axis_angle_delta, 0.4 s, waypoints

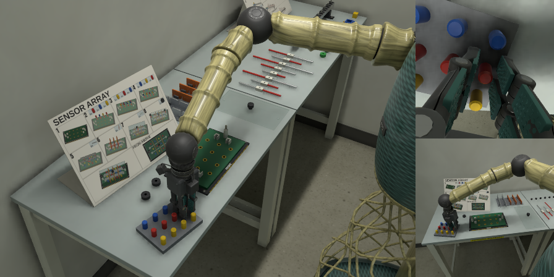R 742 165 42, 0 0 -100, -57 -82 0, 23. Camera 549 1049 1058, 11 -76 -64, -99 -15 1

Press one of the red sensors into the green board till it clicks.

position: -0.1 0.0 0.1; rotation: 0.77 -0.63 -0.06 0.1; gripper: 0.0
